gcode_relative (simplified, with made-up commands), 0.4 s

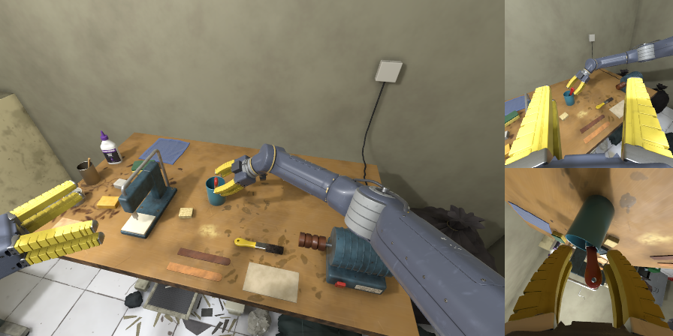R 737 166 120, 15 77 -62, -94 -9 -33, 57. L 378 326 394, 72 -69 -7, -69 -72 5, 110. Camera 104 6 744, 76 5 -65, 6 -100 0

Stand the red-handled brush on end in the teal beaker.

T1 G91 G1 X-7.9 Y-39.7 Z27.5 A0.0 B0.0 C0.0 S109.9
